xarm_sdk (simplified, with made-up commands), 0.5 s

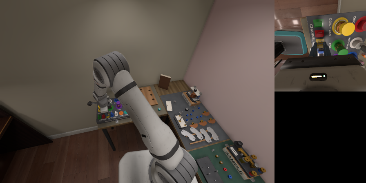R 488 324 789, 0 0 -100, 99 13 0, 19. Base. Camera 3 141 1528, 68 -8 -73, -11 -99 0
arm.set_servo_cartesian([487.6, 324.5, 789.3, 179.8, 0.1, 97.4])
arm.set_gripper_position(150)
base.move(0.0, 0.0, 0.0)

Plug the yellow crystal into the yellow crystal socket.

arm.set_servo_cartesian([487.8, 323.6, 777.4, 179.8, 0.1, 97.4])
arm.set_gripper_position(3)
base.move(0.2, 0.0, 0.0)
